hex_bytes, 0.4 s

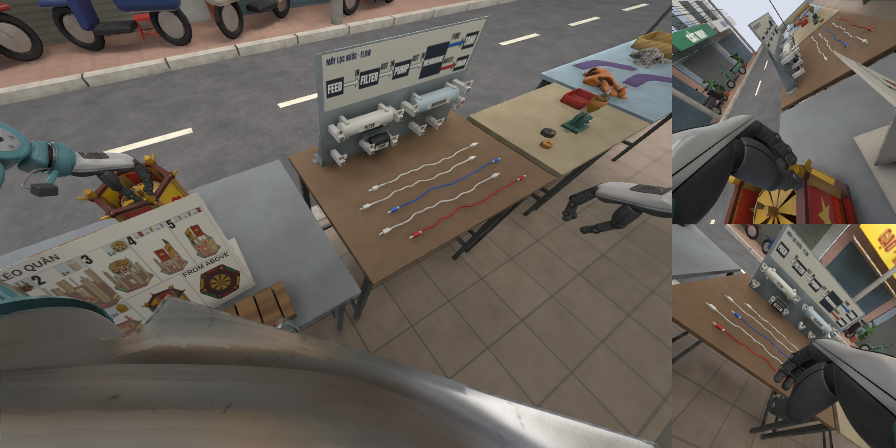R 540 410 282, 1 100 3, -36 -2 93, 21, tips 15 29 124, 24 65 125, 6 65 125. L -490 426 386, 0 100 0, -57 1 -82, 14, tips 15 -27 127, 24 -55 126, 7 -56 125. Base. Head 15 56. Camera 648, 0 83 56, 100 0 0

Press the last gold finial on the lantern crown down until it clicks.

800800800800800800C53800800800800800800800800800800800800800800800F707FF77F7DC800800800800800800800800800800800
